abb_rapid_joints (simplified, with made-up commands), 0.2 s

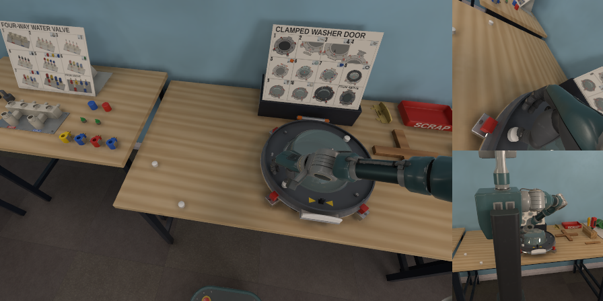R joints 74 45 -122 89 47 -14 35, 524 -139 905, 0 -2 -100, 73 69 -1, 33, tips 14 22 124, 24 70 126, 6 70 125, -10 40 66, -21 39 60. Torso joints 897. Base. Camera 121 6 1607, 57 7 -82, 13 -99 0
MoveAbsJ [74.4,44.6,-121.5,89.1,47.4,-14.0,35.1], v10, fine, tool0;
g_MoveTo 32.7;
Set_thumb [14.2,22.4,124.4];
Set_index [23.8,70.1,125.6];
Set_middle [6.2,70.0,125.2];
Set_ring [-9.6,40.1,65.8];
Set_little [-21.0,38.8,59.8];
Set_torso [896.6];
Set_base [0.0,0.0,0.0];

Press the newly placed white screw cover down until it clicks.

MoveAbsJ [71.8,44.0,-120.6,86.9,45.8,-12.8,35.4], v60, fine, tool0;
g_MoveTo 31.4;
Set_thumb [15.0,23.4,124.7];
Set_index [23.8,70.0,125.6];
Set_middle [6.2,69.8,125.1];
Set_ring [-9.7,39.7,65.0];
Set_little [-20.7,38.6,59.7];
Set_torso [895.4];
Set_base [0.1,-0.1,0.0];
